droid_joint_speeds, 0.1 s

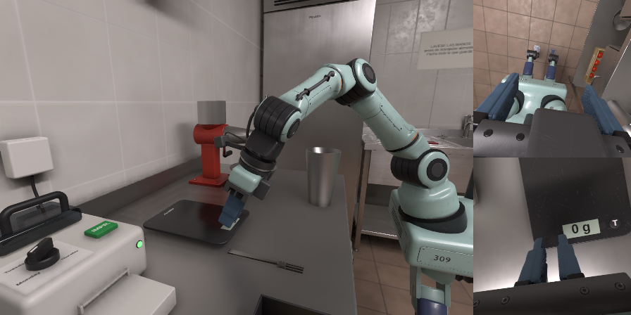R joints 57 20 33 79 -53 62 -101, 330 -592 963, 0 -42 -91, -100 1 0, 20. L joints -66 33 -31 42 -5 115 36, 293 -51 1233, 0 0 -100, 0 -100 0, 94. Torso joints 295. Camera 750 -403 1194, -90 -37 -22, -38 93 -1

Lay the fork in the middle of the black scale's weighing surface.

[-0.37, 0.04, -0.04, 0.29, -0.22, 0.07, 0.61, 0.67, 0.00, 0.00, 0.00, 0.00, 0.00, 0.00, 0.00, 0.00, 0.000]
